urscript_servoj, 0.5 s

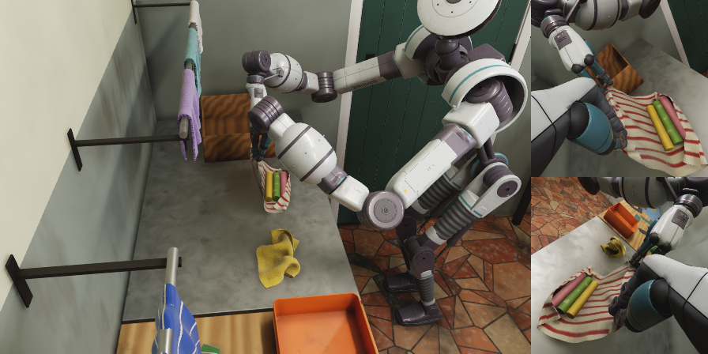R joints 82 26 -35 94 77 -92 -45, 765 -67 1018, 15 0 -99, 0 100 0, 0, tips 16 50 153, 33 57 153, 5 66 155. L joints 82 28 -33 93 78 -94 -47, 768 97 1020, 14 0 -99, -1 100 0, 0, tips 20 -48 154, 26 -60 154, 5 -61 155. Torso joints 438. Base. Camera 867 1406 1913, -7 -79 -60, -100 9 -1
servoj([1.4316, 0.4605, -0.6066, 1.6362, 1.3461, -1.6120, -0.7880]) # right
rq_move(255) # right
set_thumb([0.016, 0.050, 0.153]) # right
set_index([0.033, 0.057, 0.153]) # right
set_middle([0.005, 0.066, 0.155]) # right
servoj([1.4234, 0.4883, -0.5742, 1.6235, 1.3666, -1.6363, -0.8145]) # left
rq_move(255) # left
set_thumb([0.020, -0.048, 0.154]) # left
set_index([0.026, -0.060, 0.154]) # left
set_middle([0.005, -0.061, 0.155]) # left
set_torso([0.438])
set_base([0.000, 0.000, 0.0000])

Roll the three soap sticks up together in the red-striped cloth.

servoj([1.4694, 0.4153, -0.6257, 1.4767, 1.3024, -1.5518, -0.9184]) # right
set_thumb([0.024, 0.076, 0.143]) # right
set_index([0.029, 0.045, 0.148]) # right
set_middle([0.006, 0.055, 0.150]) # right
servoj([1.4660, 0.4403, -0.5979, 1.4560, 1.3175, -1.5791, -0.9470]) # left
set_thumb([0.024, -0.076, 0.143]) # left
set_index([0.029, -0.044, 0.147]) # left
set_middle([0.007, -0.053, 0.150]) # left
set_base([0.000, 0.000, -0.0004])
